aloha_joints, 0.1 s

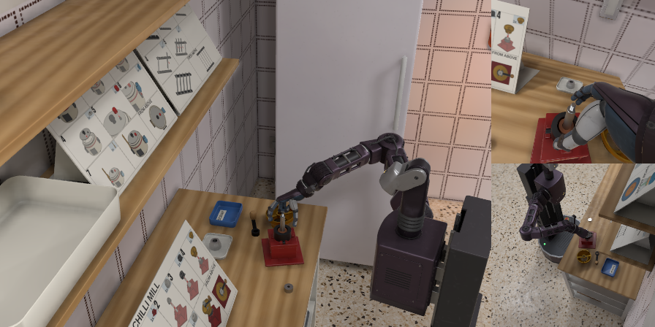R joints 114 65 -113 125 76 -42 73, 469 -128 135, -4 47 -88, 100 8 0, 70, tips 13 -2 104, 20 81 105, 5 81 105, -8 34 55, -18 33 50. Torso joints 599. Base. Camera -122 1212 1281, 40 -75 -53, -89 -46 -3
[1.996, 1.135, -1.979, 2.177, 1.328, -0.738, 1.266, 0.87, 0.013, -0.002, 0.104, 0.020, 0.081, 0.105, 0.005, 0.081, 0.105, -0.008, 0.034, 0.055, -0.018, 0.033, 0.050, 0.599, 0.000, 0.000, 0.000]

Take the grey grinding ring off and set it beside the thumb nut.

[1.948, 1.131, -2.032, 2.184, 1.213, -0.678, 1.325, 0.87, 0.013, -0.003, 0.105, 0.020, 0.080, 0.105, 0.005, 0.081, 0.105, -0.008, 0.034, 0.055, -0.018, 0.033, 0.050, 0.596, 0.000, 0.000, 0.000]
